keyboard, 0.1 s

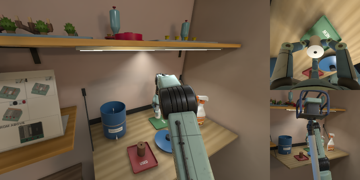R 167 434 636, -1 100 1, 60 1 -80, 34, tips 0 -24 145, 22 12 145, -21 12 145. Base. Head -50 22. Camera 510, 0 37 93, 100 0 0

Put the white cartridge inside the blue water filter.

> a16 r16 s6 q2 j1 x15 thumb 0 3 -2 index -3 -2 -4 middle 3 -2 -4
